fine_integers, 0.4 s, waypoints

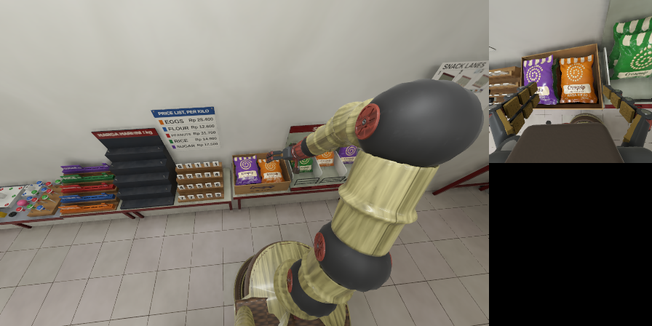R 575 -63 1090, 46 19 -87, -1 -97 -22, 132. Base. Head -6 53. Camera 51 182 1789, 60 -6 -80, -10 -100 0
57492,-6309,109020,-28431,989,-6819,13180,0,0,0,-995,9208

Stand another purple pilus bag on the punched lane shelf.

62984,8577,106932,-30838,157,-1275,13179,-2,22,1,-990,9207
